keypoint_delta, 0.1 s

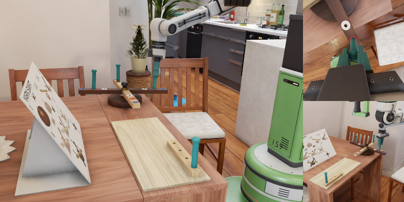R 27 342 1439, -7 100 -2, -4 2 100, 22. Base. Camera 485, 1 32 95, 100 -2 0

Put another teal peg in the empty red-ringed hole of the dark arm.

R491493496509501512510500495 B500500500
